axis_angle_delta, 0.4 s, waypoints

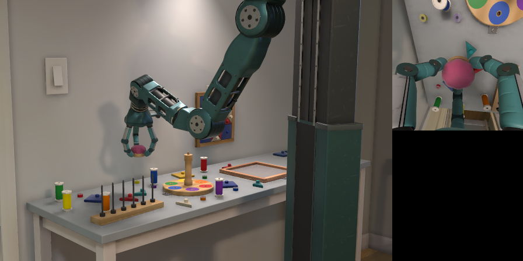R 336 -424 145, 1 -8 -100, 1 100 -8, 43, tips 0 -28 152, 26 15 152, -26 15 152. Base. Camera 650 1326 481, -28 -95 -15, -96 28 1

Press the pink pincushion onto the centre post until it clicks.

position: -13.4 1.0 2.4; rotation: 0.01 0.01 -1.00 24.9; gripper: 2.8; thumb: 0.0 1.5 -0.6; index: -1.8 -1.1 -0.9; middle: 1.9 -1.1 -0.9
base: 0.0 0.0 0.0
